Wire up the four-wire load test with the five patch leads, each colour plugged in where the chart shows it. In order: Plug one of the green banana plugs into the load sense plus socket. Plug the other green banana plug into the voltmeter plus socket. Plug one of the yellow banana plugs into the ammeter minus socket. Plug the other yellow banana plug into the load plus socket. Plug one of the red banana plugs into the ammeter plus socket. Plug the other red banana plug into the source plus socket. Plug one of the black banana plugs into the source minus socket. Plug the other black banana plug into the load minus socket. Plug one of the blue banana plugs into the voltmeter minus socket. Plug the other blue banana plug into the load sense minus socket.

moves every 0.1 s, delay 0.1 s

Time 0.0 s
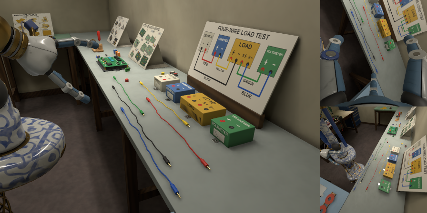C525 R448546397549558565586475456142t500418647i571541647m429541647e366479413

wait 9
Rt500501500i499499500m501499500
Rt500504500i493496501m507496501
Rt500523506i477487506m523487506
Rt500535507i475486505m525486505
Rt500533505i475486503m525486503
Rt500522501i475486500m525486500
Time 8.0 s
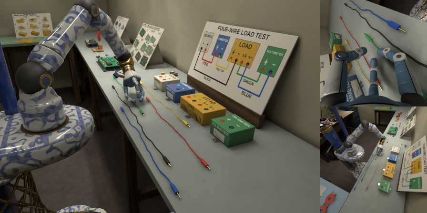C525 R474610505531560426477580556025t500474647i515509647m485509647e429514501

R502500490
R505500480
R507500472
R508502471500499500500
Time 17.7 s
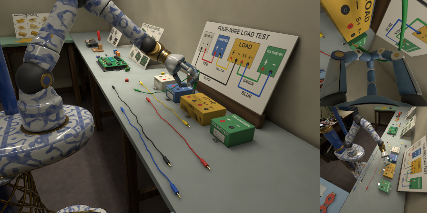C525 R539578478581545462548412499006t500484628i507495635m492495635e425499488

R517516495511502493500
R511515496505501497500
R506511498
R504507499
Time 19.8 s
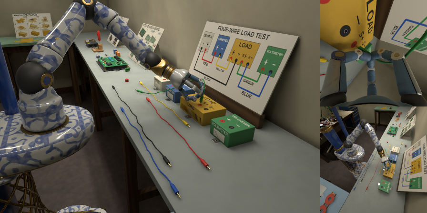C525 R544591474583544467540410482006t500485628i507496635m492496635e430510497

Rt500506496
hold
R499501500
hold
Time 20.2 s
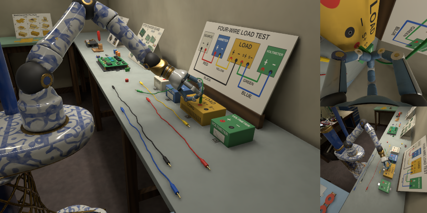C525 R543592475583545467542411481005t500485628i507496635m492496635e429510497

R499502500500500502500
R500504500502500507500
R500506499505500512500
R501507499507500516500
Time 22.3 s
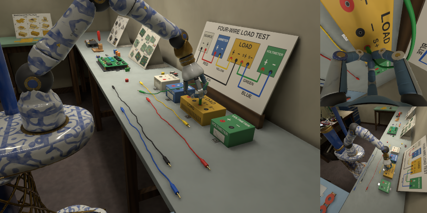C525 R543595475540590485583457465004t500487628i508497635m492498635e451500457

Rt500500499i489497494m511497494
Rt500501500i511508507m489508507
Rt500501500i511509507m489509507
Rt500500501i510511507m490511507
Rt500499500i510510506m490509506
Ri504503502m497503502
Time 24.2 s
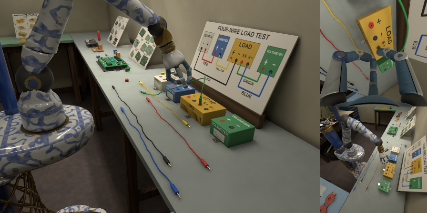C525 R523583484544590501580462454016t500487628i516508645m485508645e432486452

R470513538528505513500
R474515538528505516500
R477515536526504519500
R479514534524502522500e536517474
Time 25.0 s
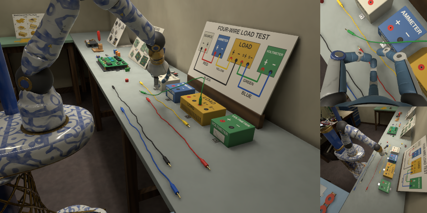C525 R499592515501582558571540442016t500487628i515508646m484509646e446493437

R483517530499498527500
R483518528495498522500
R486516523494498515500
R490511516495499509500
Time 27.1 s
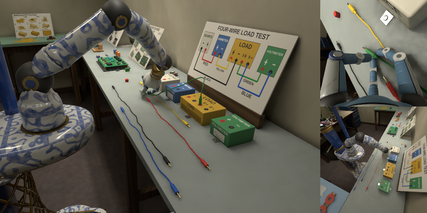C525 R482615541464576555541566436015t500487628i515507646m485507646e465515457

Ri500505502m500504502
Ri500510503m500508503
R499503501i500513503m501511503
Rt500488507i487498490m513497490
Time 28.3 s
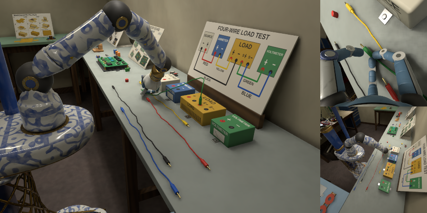C525 R482616541465576555540566436017t500467634i508501637m491501638e465516457

R500489499
R501488499
R502488498
R503487497
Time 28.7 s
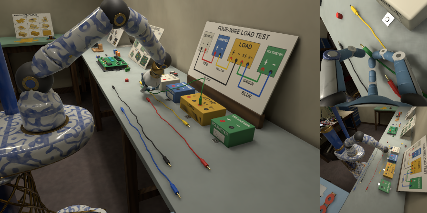C525 R482611541465575555540566436015t500471633i508501637m491501638e464513457

R504486496
R504486496t500496502i492500495m509499494
R504487496t500500501i487497491m514496490
R504487496t500506498i481493484m520493483
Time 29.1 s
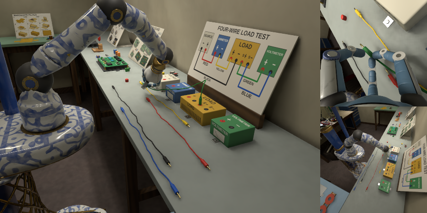C525 R483606539465576555540566436016t500469634i508501637m491501637e462511455

R504488496t500514493i475490476m526490475
R504489497i474491476m527491475
R503490497t500508496
R502491497t500506497i474495478m526495478
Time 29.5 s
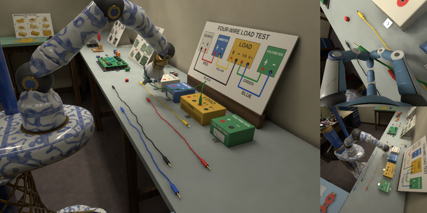C525 R485601538465576555540566436009t500481628i508494634m493494634e460508454

Rt500506498
hold
hold
R507494492505498497500t500506497e503500486
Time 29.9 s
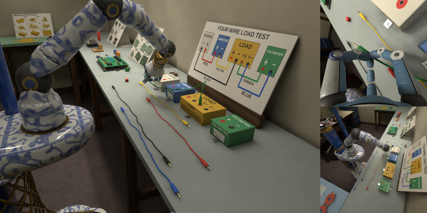C525 R485599537465576555540566436008t500483628i508494634m493494634e459507454

R515489483510495493500e503499474
R522484473514494488500e502497466
R527480468516493484500e499496460
R531477463517492479500e497496456
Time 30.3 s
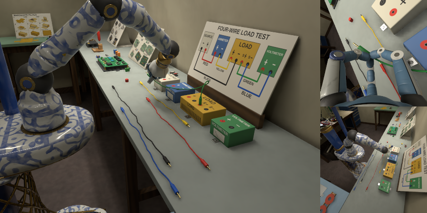C525 R491595531469572563550568447008t500483628i508494634m493494634e460506444

R534475460517492476500e495498455
R535475459515492474500e492498456
R535474459513493472500e490499459
R534475461510494470500e487498463
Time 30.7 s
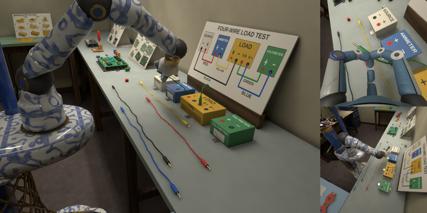C525 R506584515484563576577556470008t500483628i508494634m493494634e457505426

R534475461507495469500e486499466
R533475461504496469500
R533475461501496468500
R533475461498496468500
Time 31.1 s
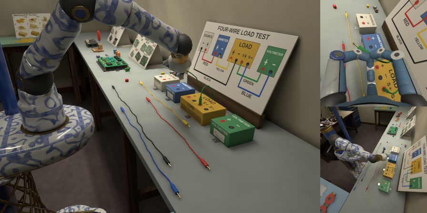C525 R521573498505557582596518481008t500483628i508494634m493494634e451504411

R533475462496496469500
R534476462494497469500
R532479462491498469500
R528491461489498470500
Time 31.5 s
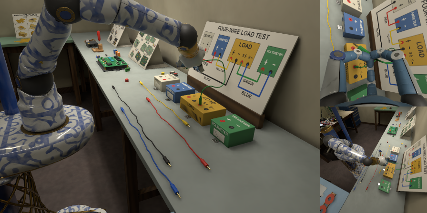C525 R537561479530554579593466488008t500483628i508494634m493494634e446504403

R524505460487498471500
R522518457484498472500
R520526456482498473500
R518529457480498475500
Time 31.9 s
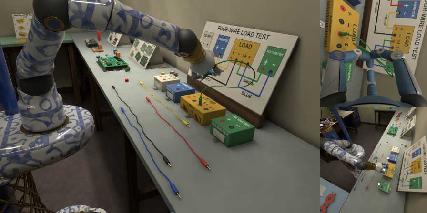C525 R548565461550553569571429503008t500483628i508494634m493494634e443507395

R517529459480498477500
R517530466481499481500
R517531474484499486500
R513526488490500492500
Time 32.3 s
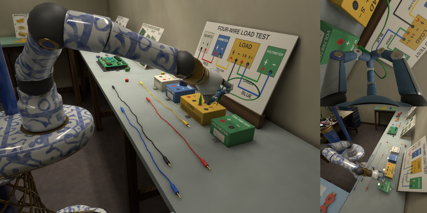C525 R556577444565552556545415526008t500483628i508494634m493494634e443515385

R509520499495500497500
R505512503
R503507502
R501503501500501500500
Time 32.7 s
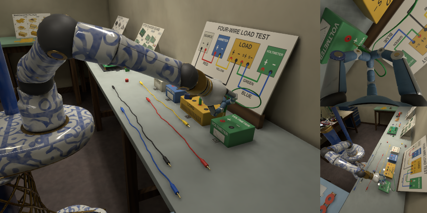C525 R560585443567552553541415532008t500483628i508494634m493494634e447521384

hold
hold
hold
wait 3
R499503499
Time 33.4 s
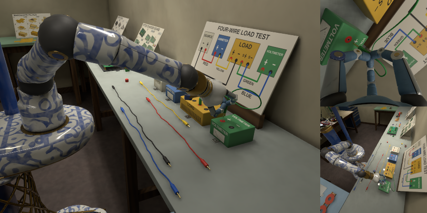C525 R560585443568552552541415532008t500483628i508494634m493494634e447521385

R498507499
R499507499
R500505500
R500504500
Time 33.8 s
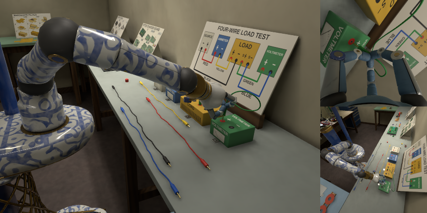C525 R560587443568552552541415532008t500483628i508494634m493494634e447523384

R499505500
R498505498500500501500
R497504497499500501500
R496504497499500502500
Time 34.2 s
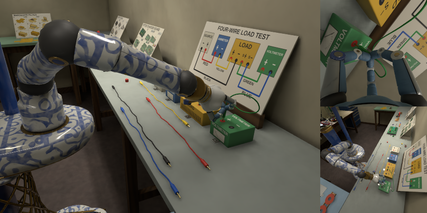C525 R559590442567553552542415532007t500483628i508495634m493495634e447524383

R496504497499500502500
R497503498
R499502499499500501500
hold
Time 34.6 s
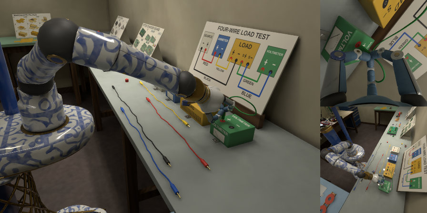C525 R558591441566554552543416533007t500484628i508495634m493495635e447523383

hold
hold
hold
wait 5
R500502500497500504500
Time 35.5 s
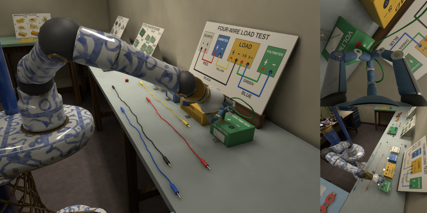C525 R558591441566555551544416534007t500484628i508495635m493495635e447523384

R500504501493500508500
R500506501491500511500
R501507500490500513500
R501509500490500514500i473494477
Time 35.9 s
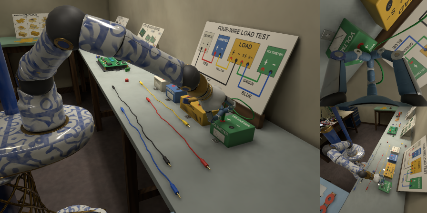C525 R558592442562562548549422538007t500484628i508495635m493495635e450516392

R501509501490500513500
R501511501490500513500
R502514501489500514500
R502517501489500514500
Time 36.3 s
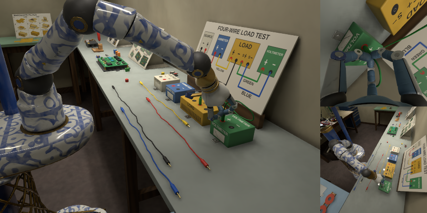C525 R558594441547580537563440549006t500485628i509496635m492496635e456510407

R502519501490500512500
R501519501494500508500
Rt500503499
R500513500i473493479
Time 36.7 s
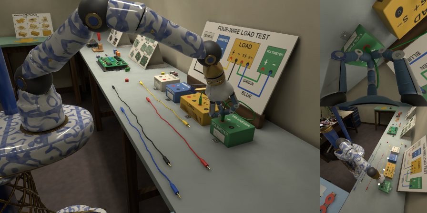C525 R558595442535590527571456555006t500485627i509496634m492496634e461511417

R500506500m526493479
R500501500
R500497500500500501500i473493478m526493478
R500496500
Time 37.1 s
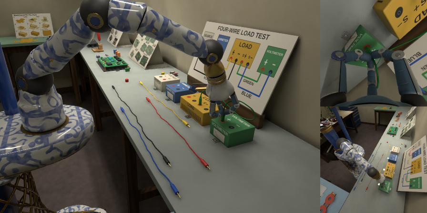C525 R558595441534590526571457555006t500485627i509496634m492496634e461511418

hold
hold
hold
Rt500500499i508505504m491505504
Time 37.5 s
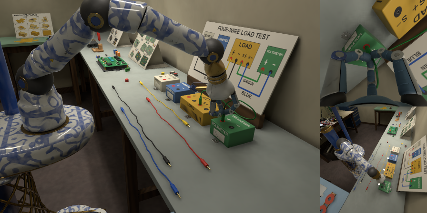C525 R559595442533590526572457555006t500485628i508495635m492495635e461511418

Rt500499500i510506505m490506505
Rt500500501i510507506m490507506
Rt500500501i511509506m489509506
Ri503507505m497507505
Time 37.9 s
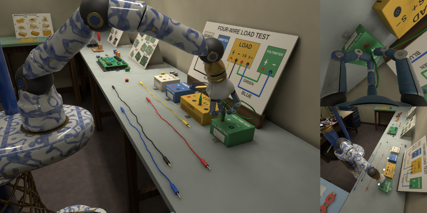C525 R558594441534590526572457555016t500485628i517500640m483501640e460511418

Ri497505503m503505503
Ri494503502m506502502
Ri496502502m504501502
Ri498501502m501501502
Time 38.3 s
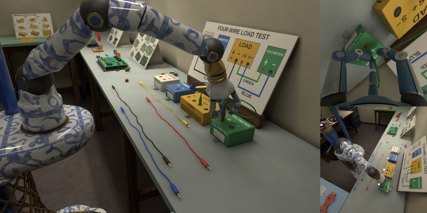C525 R558594441533591526572457555017t500485628i516507644m484507644e461511418

hold
Rm500501501
Ri500501501
R499498500
R497490498500499499500
R492480494499498498500
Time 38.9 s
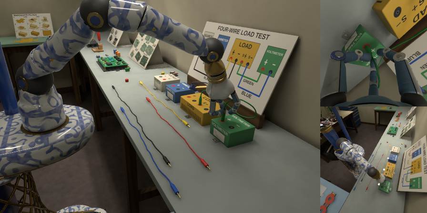C525 R558594441533591526572458555017t500486628i515509647m484509646e460511418

R481476486498494495500
R471477478496490491500
R462480471491485489500
R458484472487482490500
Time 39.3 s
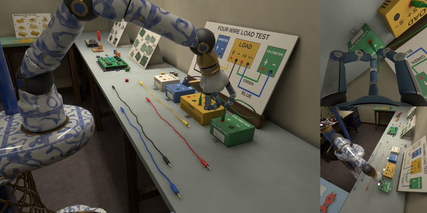C525 R551585436539588526563454563017t500486628i515509647m485509646e450502414

R463492486483479492500
R472501503481478494500
R480508517480478496500
R484510524480478497500
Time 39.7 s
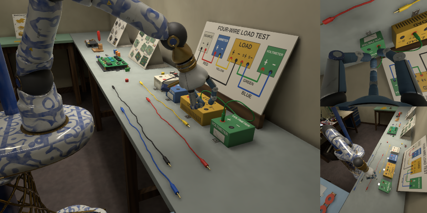C525 R537581429544588519539462584017t500486628i515509647m485509646e435491414

R485511527480477499500
R486512527481477500500
R486512527481477500500
R485512527481477499500
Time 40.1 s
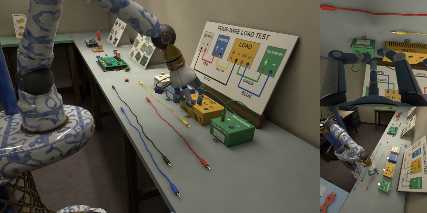C525 R529586440543590506502492600017t500486628i515509647m485509646e433488424

R484511528481478499500
R484511527480478498500
R485512526479478498500
R485512527479479497500e502500523
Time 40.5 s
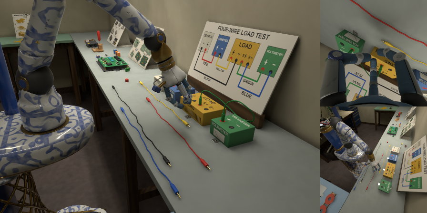C525 R523591452544590495469520593017t500486628i515509647m485509646e433486434

R486512526478481496500
R486512524477482495500
R486513524475485493500
R487514524475488491500
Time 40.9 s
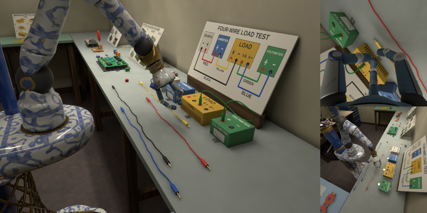C525 R517596461551584483449546573017t500486628i515509647m485509646e434487444

R488515524478491490500
R489515521481493492500
R492511516485496495500
R494508510490498497500
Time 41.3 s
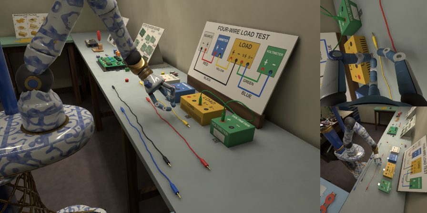C525 R512602472566567465446574540017t500485628i515509647m485509646e441493458

R496505506494499499500
R498503503497499500500
R499501501
hold
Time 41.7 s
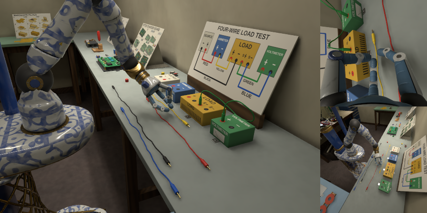C525 R510605475568561460448579531017t500486628i515509647m485509646e444497464

hold
hold
R508503497499499499500
R516507494
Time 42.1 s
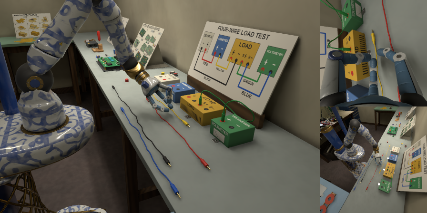C525 R510605475569561460448579531017t500486628i515509647m485509646e444497464

R522511492500499500500
R524512491500499500500
R520514491
R514515493500499499500
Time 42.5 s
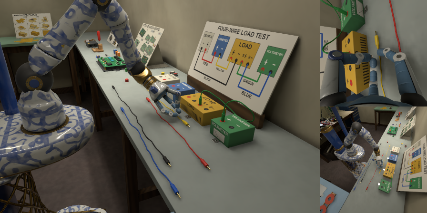C525 R519610471569560460448580529017t500486628i515509647m485509646e449501464

R507514496
R503512497
R500507498
R498503498
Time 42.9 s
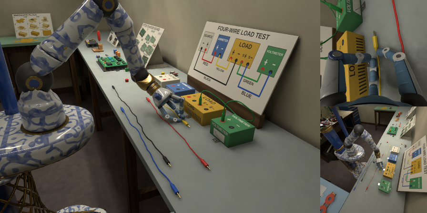C525 R522615470570559461448580529016t500486628i515507646m485507646e454505465

R495502497i501505501m501505502e501500496
R491502495i502508502m502509502
R488502494i504512502m503512502
R486502494i506514504m502512502
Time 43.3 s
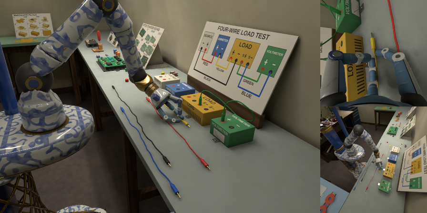C525 R520615468571559461448581529014t500486628i513506645m484506647e454505464

R486502494i508515504m501513502
R488503495
R491502496
R494500497
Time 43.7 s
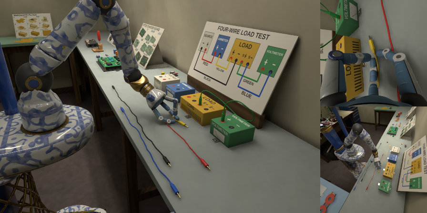C525 R515614466571559461449581529016t500486628i513509646m485508647e452503463

R496495499
R498491500500501501500
R499491503500505501500i500493499m499494498
R499493506500510500500i496484497
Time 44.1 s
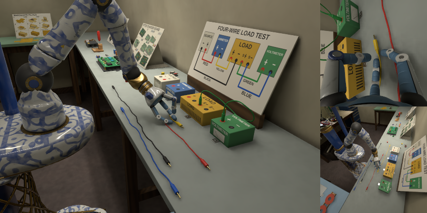C525 R514612466570559461448580529025t500485628i518518648m486517648e450501462

R499494510500514500500i496489497m499492498
R498494511500518500500i498498499
R498493513500522500500i499503500
R497493515500524500500m500501500
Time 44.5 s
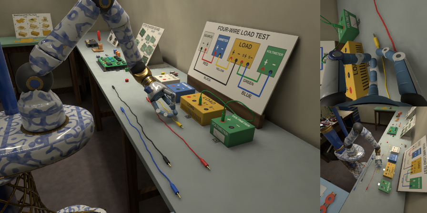C525 R513609470559560445457580541016t500485628i515507646m485508646e450503466

R498493514500522500500
R498494511500519501500
R499495508500514500500
R499497505499509500500
